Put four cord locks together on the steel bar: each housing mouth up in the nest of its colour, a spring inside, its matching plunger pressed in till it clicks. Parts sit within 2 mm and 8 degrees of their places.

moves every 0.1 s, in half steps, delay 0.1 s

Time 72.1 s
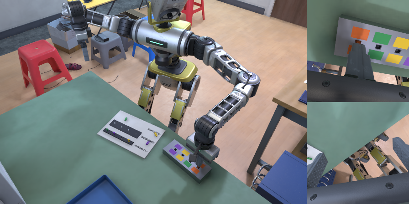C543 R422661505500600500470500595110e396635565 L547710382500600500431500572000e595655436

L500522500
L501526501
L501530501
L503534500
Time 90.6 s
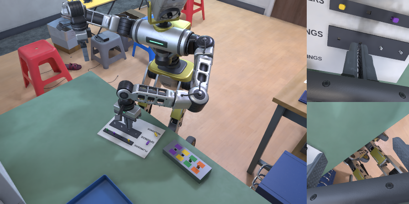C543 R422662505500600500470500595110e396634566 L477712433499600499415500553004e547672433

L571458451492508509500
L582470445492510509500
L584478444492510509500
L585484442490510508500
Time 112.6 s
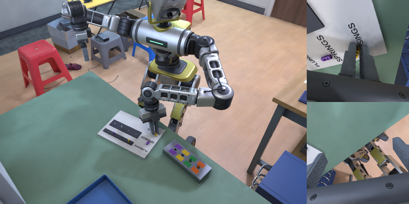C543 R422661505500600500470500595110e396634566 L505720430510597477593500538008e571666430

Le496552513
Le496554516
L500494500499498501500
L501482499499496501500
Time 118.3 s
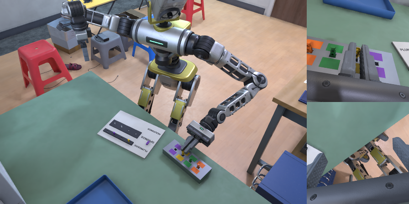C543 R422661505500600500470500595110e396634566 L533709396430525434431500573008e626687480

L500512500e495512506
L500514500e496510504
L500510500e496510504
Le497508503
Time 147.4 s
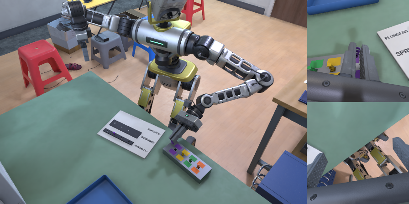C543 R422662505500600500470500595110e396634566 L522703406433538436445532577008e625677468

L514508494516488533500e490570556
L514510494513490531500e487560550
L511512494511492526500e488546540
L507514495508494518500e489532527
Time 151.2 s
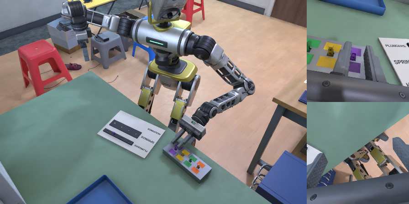C543 R423661505500600500470500595110e396634566 L524708405430528434431500573022e617703487

L437478537529498480500
L434486540530496479500e430508407
L434492540531496477500e419500402
L435496538531496477500
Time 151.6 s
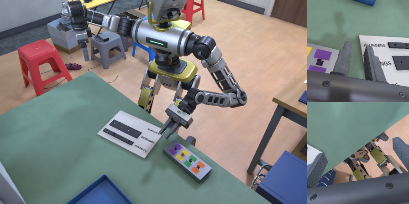C543 R422661505500600500470500595110e396634566 L511702412437550440429495571022e604708472

L435498538530496476500
L434498540530496476500e379490428
L431498540530496476500e386470429
L431500540530494476500e398454434
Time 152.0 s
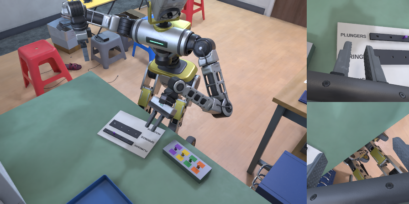C543 R422661505500600500470500595110e396634566 L497702421449571452426492567022e581708455

L434502540530494476500e404446445
L434506540530494476500e407446456
L434508540529494475500e408444468
L434510540527494476500e411444479
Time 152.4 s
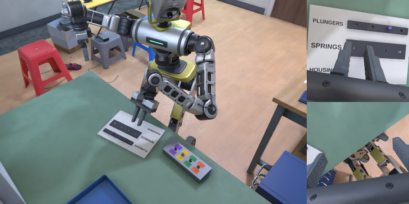C543 R422661505500600500470500595110e396634566 L482702430466588468422492562022e559697443

L434512540527494476500e414444487
L435518538527492476500e418446495
L437522537527492476500e419446502
L442530534524494476500e430452509
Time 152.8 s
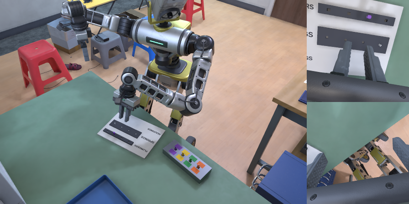C543 R422661505500600500470500595110e396634566 L468705438485598485417496556022e540685440

L452534529520494481500e440460513
L467534519514496488500e465472509
L483528509e489482501
L496518502e501492496
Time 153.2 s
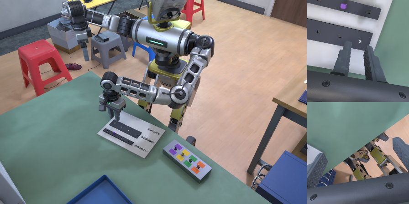C543 R422661505500600500470500595110e396634566 L458712444500600500415500552022e528676442

L499506499
L500500500500500500500
hold
L500502500
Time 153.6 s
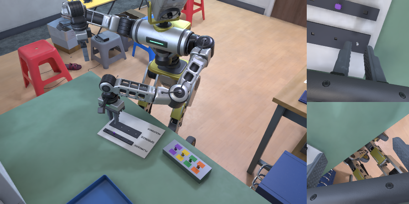C543 R422661505500600500470500595110e396634566 L457714445500600500415500552022e528675442

L500512500
L501522501e504502498
L500524500e507496495
L500518500e504496496
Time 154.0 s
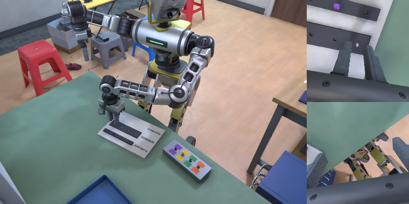C543 R422661505500600500470500595110e396634566 L457717445500600500415500552022e528675442

L500510500
hold
hold
L500500500500500500484
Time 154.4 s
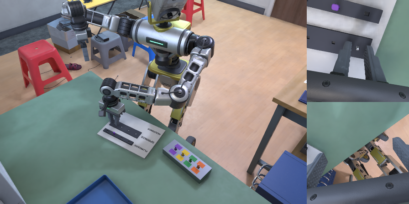C543 R422661505500600500470500595110e396634566 L457719445500600500415500552022e529675441

hold
hold
hold
hold
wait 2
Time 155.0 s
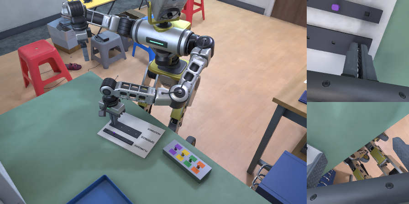C543 R422661505500600500470500595110e396634566 L458719445500600500415500552004e529675441

hold
L500488500
L501474499
L514454491499502501500
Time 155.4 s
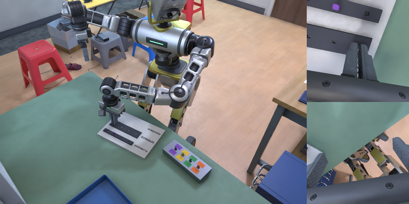C543 R422661505500600500470500595110e396634566 L458717445500600500415500552004e529675441

L534442480496504504500e537462471
L558446466495506506500e567450459
L576458455493508507500e590454458
L584470449492510509500e602472465
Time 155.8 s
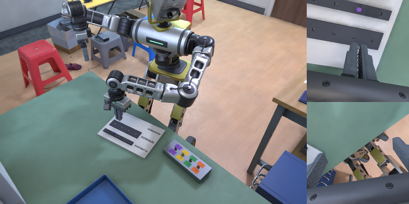C543 R422661505500600500470500595110e396634566 L466707440497600497417499555004e536667436

L588478448490510508500
L590484449490510508500
L590488449490510508500
L588494448490510508500
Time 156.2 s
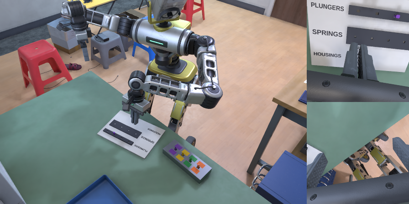C543 R422661505500600500470500595110e396634566 L485702428489599490421498561004e558663430

L589498446490510508500
L589502446490510508500
L589504446488508508500
L590508449489508506500
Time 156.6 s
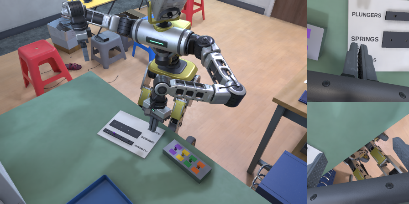C543 R422661505500600500470500595110e396634566 L504702417482597484426498567004e581663432

L587512449489510506500
L580520454490508508500
L569528460492506506500
L545528474494504503500
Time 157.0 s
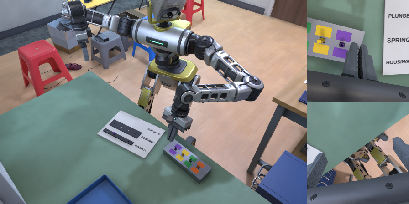C543 R422661505500600500470500595110e396634566 L522705406476594478430499572004e601663440

L522522488
L507514495
hold
hold
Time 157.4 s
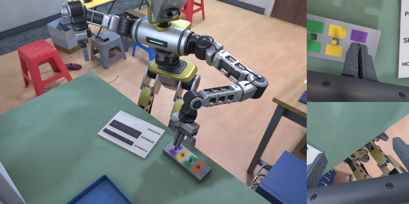C543 R422661505500600500470500595110e396634566 L527709404475594476431500573004e607663444

hold
L499504501
L497508500
L499508499
L500506500
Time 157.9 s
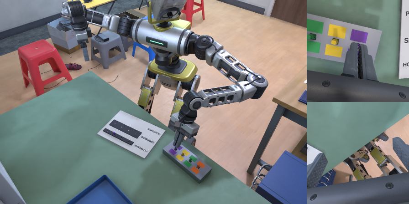C543 R422661505500600500470500595110e396634566 L526710404475594476431500573004e607664444

hold
L501502501501500499500
L501502501509500490500
L500502500519500482500
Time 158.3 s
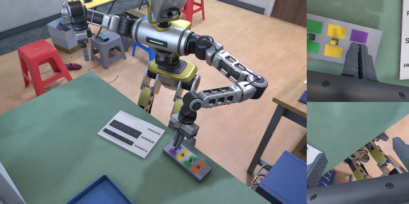C543 R422661505500600500470500595110e396634566 L527711404476594477431500573004e607664444

L497502497523500478500
L497502497523500475500
L499502499522500476500
L499502499517500481500
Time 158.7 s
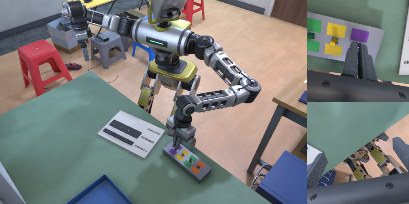C543 R422661505500600500470500595110e396634566 L526711404491599491431500573004e597665438

L500502500511500488500
hold
hold
hold
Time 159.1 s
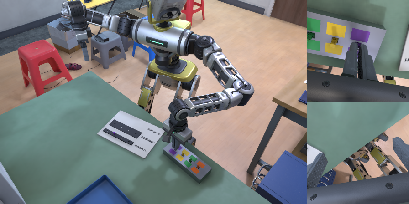C543 R422661505500600500470500595110e396634566 L526712403500600500431500573004e591665435

hold
hold
L501502499
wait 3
L499500501500500500518
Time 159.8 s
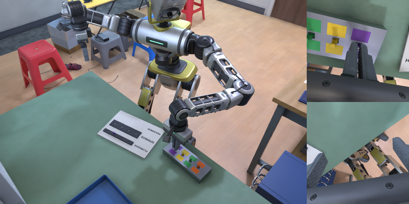C543 R422661505500600500470500595110e396634566 L526712403500600500431500573004e591665435

hold
hold
hold
hold
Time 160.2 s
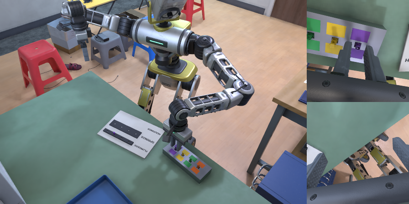C543 R422661505500600500470500595110e396634566 L526712403500600500431500573022e591665435

hold
L499488499
L494476500
L472466510500498500500
L447462519500494500500
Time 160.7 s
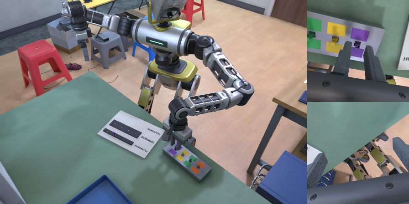C543 R422661505500600500470500595110e396634566 L526710403500600500431500573022e590664435

L423468528500492500500
L409478531500490500500
L402488533500488500500
L401492534500488500500
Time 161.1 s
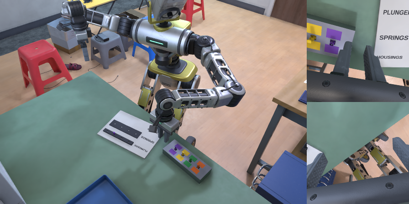C543 R422661505500600500470500595110e396634566 L511703409500600500427500569022e578663431

L403496536500490500500
L403500536500490500500e415486498
L401504534500488500500e415482504
L401508534500488500500e410486510
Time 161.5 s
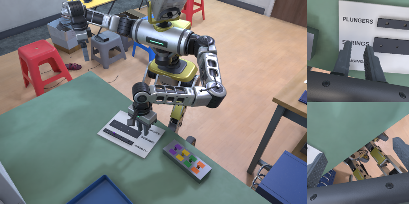C543 R422661505500600500470500595110e396634566 L490702417500600500422500563022e559661429

L404514534500490500500e409496517
L407520534500490500500e413502524
L416528529500490503500e422510526
L430536523499492501500
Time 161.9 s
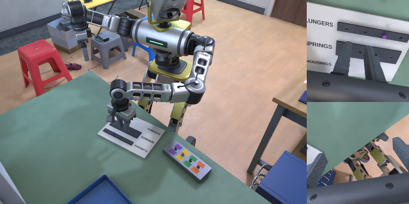C543 R422661505500600500470500595110e396634565 L469705424501600500417500556022e540660433

L457534515
L479528508500498500500
L493516502
hold
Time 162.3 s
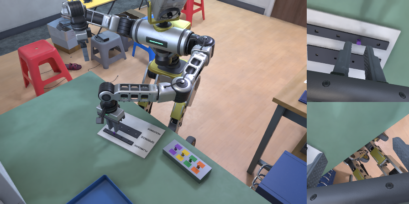C543 R422661505500600500470500595110e396634566 L459712428501600500415500552022e530663438

hold
hold
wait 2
L501510501
L501522501
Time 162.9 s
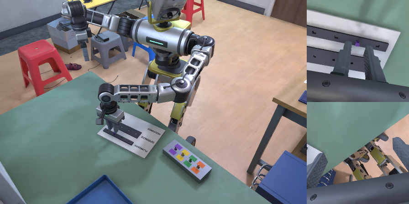C543 R422661505500600500470500595110e396634566 L459712428500600500415500552022e530663438

L501526499
L501520499
L500510500
hold
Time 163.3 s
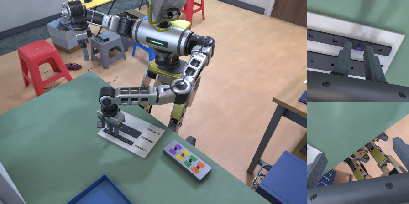C543 R422661505500600500470500595110e396634566 L459717428501600500415500552022e530665438

hold
L500500500500500500478
hold
hold
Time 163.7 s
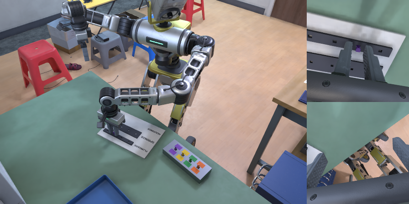C543 R422661505500600500470500595110e396634566 L459717428500600500415500552008e530665438

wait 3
L500488500
L503472500
L517452494497502500500
L538442485493506502500
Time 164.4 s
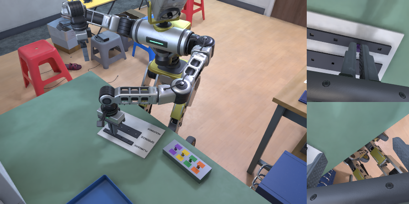C543 R422661505500600500470500595110e396634566 L459715428500600500415500552008e530664438

L564446477489508501500
L585458472486510498500
L596470469486510498500
L599478466486512498500
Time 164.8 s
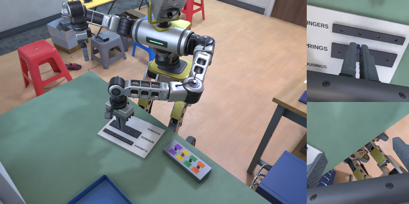C543 R422661505500600500470500595110e396634566 L472704423500600492418504557008e543659432

L600486464484512496500
L600492464484510496500
L602498465484510496500
L602502465486510495500
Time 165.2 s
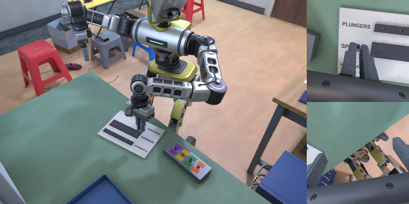C543 R422661505500600500470500595110e396634566 L493700416500598481423512562008e564657429

L602508465486510495500
L599514466486510495500
L591522469487510496500
L575528474489508498500
